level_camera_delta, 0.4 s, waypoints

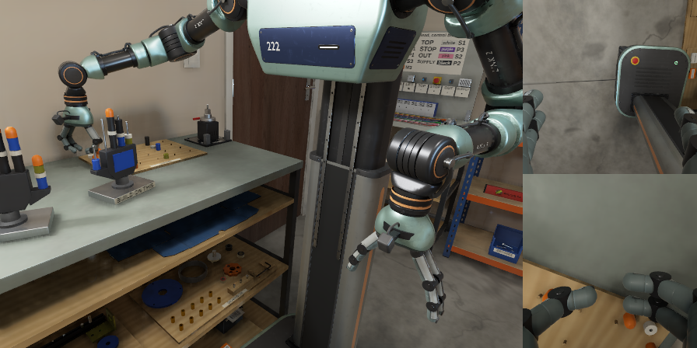R -543 312 942, -4 100 1, -98 -4 21, 22, tips 0 -20 129, 12 19 131, -12 19 131. L 237 364 440, 0 100 0, -69 0 73, 126, tips 0 75 145, 12 -74 147, -12 -74 147. Base. Camera 1226, 1 36 93, 100 -4 0

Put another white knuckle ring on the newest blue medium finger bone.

R461518614500478496499t500499500i500500500m500500500 L500500500 B500500500
